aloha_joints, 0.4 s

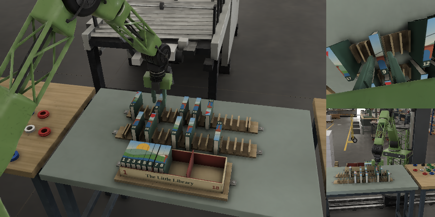R joints -12 45 97 0 38 -24, 883 178 79, 0 0 -100, 58 -81 0, 34. Torso joints 640. Base. Camera 199 -758 933, 48 64 -61, 77 -63 -6
[-0.213, 0.789, 1.688, -0.001, 0.666, -0.411, 0.33, 0.640, 0.000, 0.000, 0.000]

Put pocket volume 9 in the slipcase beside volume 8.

[-0.213, 0.789, 1.687, -0.001, 0.665, -0.411, 0.10, 0.641, 0.000, 0.000, 0.000]
